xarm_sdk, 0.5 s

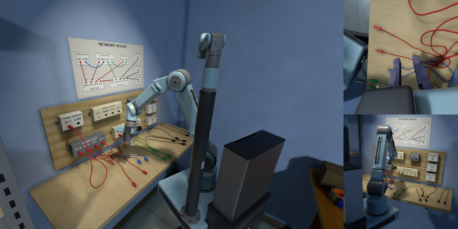R 363 311 1018, -30 31 -90, 73 69 0, 23. Base. Camera -395 556 1496, 76 -54 -36, -56 -83 6
arm.set_servo_cartesian([363.2, 311.0, 1017.5, 179.9, -25.6, 133.5])
arm.set_gripper_position(268)
base.move(0.0, 0.0, 0.0)

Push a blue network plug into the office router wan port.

arm.set_servo_cartesian([372.2, 248.2, 945.0, 180.3, -25.1, 168.1])
base.move(0.0, 0.1, 0.0)
